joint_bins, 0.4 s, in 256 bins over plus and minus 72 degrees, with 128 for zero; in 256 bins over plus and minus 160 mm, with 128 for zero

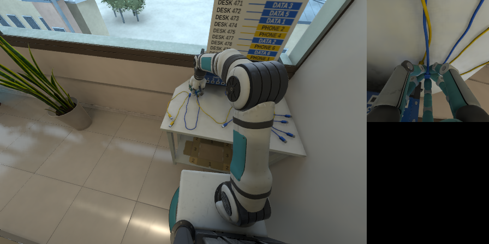R joints -16 29 87 -1 51 -33, 682 170 49, 22 5 -97, 64 75 18, 17, tips 0 -16 145, 13 -4 146, 7 9 146, -13 18 145, -13 -5 147. Torso joints 479. Base. Camera 15 194 616, 58 5 -81, 9 -100 0

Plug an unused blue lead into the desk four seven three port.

128 125 129 127 127 129 3 128 128 128 128 128 128 128 128 128 128 128 128 128 128 128 128 128 128 128
